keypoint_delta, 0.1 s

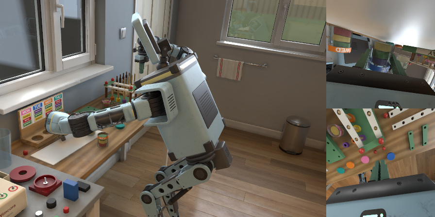R -102 577 1989, 0 100 0, 53 0 85, 3. L -342 778 1479, 87 30 39, -41 0 91, 56. Base. Camera 832, 3 39 92, 100 -9 0

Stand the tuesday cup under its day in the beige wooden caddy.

R500500500498500496503500503 L504501491489497511496497525 B500500500
